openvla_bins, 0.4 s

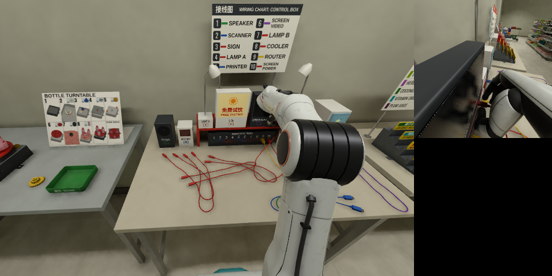R 384 -71 879, 0 39 92, 100 1 0, 9, tips 24 45 154, 25 89 157, 9 62 105, -14 57 94, -30 55 84. Base. Head -3 37. Camera 622, 0 -80 -60

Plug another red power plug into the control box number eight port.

129 130 98 131 121 124 20 128 128 128 128 128 128 128 128 128 128 128 128 128 128 128 128 128 128 128 128
